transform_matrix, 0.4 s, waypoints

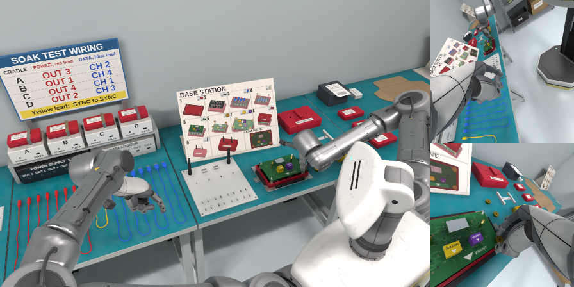R 524 -358 54, 1 0 -100, 39 -92 0, 14, tips 16 33 134, 26 64 135, 7 62 135, -11 47 60. L 513 322 230, 0 15 -99, -6 99 14, 0, tips 27 -85 102, 31 -119 131, 6 -44 70, -11 -41 63. Base. Camera -113 455 998, 65 -40 -65, -54 -84 -1
right matrix: 0.920 0.391 0.010 0.524 0.391 -0.920 0.005 -0.358 0.011 -0.001 -1.000 0.054; gripper: 0.014; thumb: 0.016 0.033 0.134; index: 0.026 0.064 0.135; middle: 0.007 0.062 0.135; ring: -0.011 0.047 0.060
left matrix: -0.998 -0.065 0.001 0.513 -0.064 0.987 0.145 0.322 -0.010 0.145 -0.989 0.230; gripper: 0.000; thumb: 0.027 -0.085 0.102; index: 0.031 -0.119 0.131; middle: 0.006 -0.044 0.070; ring: -0.011 -0.041 0.063
base: 0.000 0.000 0.000

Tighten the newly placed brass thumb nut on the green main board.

right matrix: 0.935 0.356 -0.001 0.523 0.356 -0.935 -0.004 -0.357 -0.002 0.003 -1.000 0.055; gripper: 0.000; thumb: 0.015 0.047 0.130; index: 0.024 0.057 0.133; middle: 0.006 0.055 0.132; ring: -0.011 0.046 0.060
left matrix: -0.998 -0.065 0.001 0.512 -0.064 0.987 0.145 0.321 -0.011 0.145 -0.989 0.231; thumb: 0.027 -0.085 0.103; middle: 0.006 -0.043 0.070; ring: -0.010 -0.040 0.064
